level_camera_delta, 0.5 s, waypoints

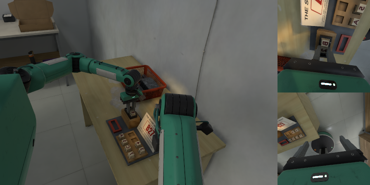R 102 485 319, 0 100 0, 24 0 -97, 110. L -10 683 767, 0 100 -1, -89 0 -45, 21. Camera 780, 3 59 81, 100 -5 0

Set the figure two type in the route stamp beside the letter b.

R500500500500500500500 L500501500500500501519
